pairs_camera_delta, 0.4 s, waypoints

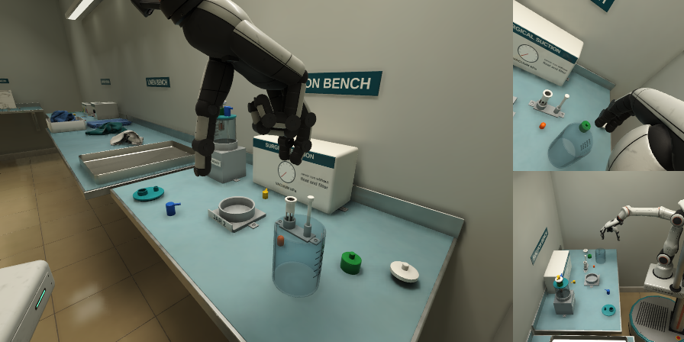R -8 -22 356, -1 94 35, 89 -15 43, 126, tips 21 -8 176, 34 136 178, 9 141 178, -14 57 94, -30 55 85. Base. Camera 393, 1 -94 -35

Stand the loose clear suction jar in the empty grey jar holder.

position x=+63 y=+51 z=+59 rotation rx=+0.6 ry=-7.3 rz=-3.4 grip=-23 thumb thumb_x=+0 thumb_y=+18 thumb_z=+1 index index_x=-1 index_y=-10 index_z=+0 middle middle_x=+0 middle_y=-12 middle_z=+0 ring ring_x=-1 ring_y=+1 ring_z=-2 little little_x=+0 little_y=+0 little_z=-2 | base forward=+0 left=+0 turn_left=+0.0
